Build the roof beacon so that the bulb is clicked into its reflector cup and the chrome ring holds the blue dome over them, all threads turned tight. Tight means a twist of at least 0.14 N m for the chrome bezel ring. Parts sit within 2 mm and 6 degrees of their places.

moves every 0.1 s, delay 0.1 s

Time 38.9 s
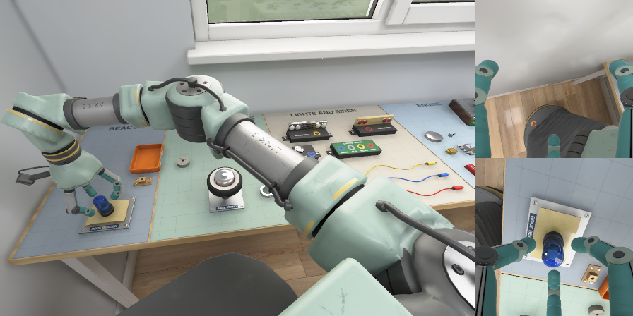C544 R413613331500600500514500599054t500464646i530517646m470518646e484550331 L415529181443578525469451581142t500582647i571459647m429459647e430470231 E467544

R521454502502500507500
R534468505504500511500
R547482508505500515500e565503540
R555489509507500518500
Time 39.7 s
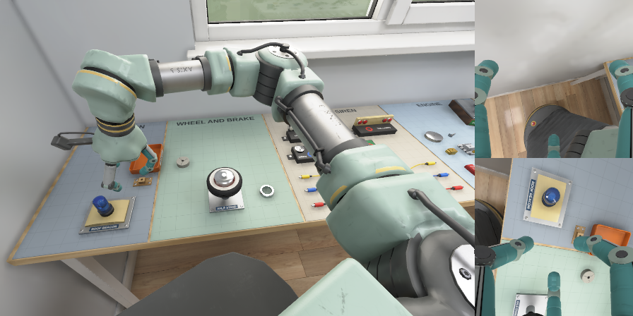C544 R438595336470595512515492599058t500463646i532518646m468519646e522545350 L415530181443578525469451581142t500582647i571459647m429459647e429470231 E467544

R566497508506499518500
R567498509504499513500
R567498510502500505500
R566499510499500496500
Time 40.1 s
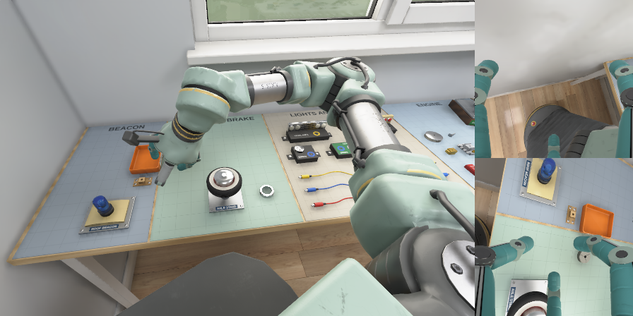C544 R464594339448583520517487598058t500463646i532518646m468519646e563553350 L415529181443578525469451581142t500582647i571459647m429459647e429470231 E467544

R564500510496500489500
R561501510494500483500
R560502510492500479500
R559502510491500478500
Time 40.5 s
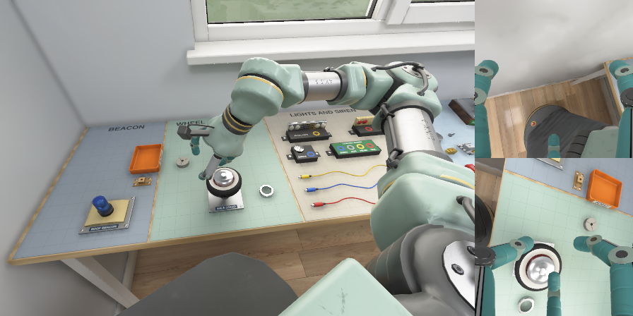C544 R484594343457589517516489598058t500463646i532518646m468519646e578551345 L415529181443578525469451581142t500582647i571459647m429459647e429471232 E467544

R559502510491500478500
R559503510492500478500
R555507509492500479500
R545516507494500483500
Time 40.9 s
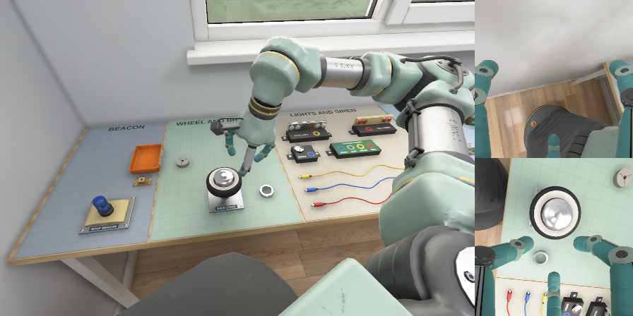C544 R509596347485599506514497599058t500463646i532518646m468519646e588546340 L415529182443578525469451581142t500582647i571459647m429459647e429471232 E467544

R532525505496500487500
R518533503498500492500
R507537501
R502539499
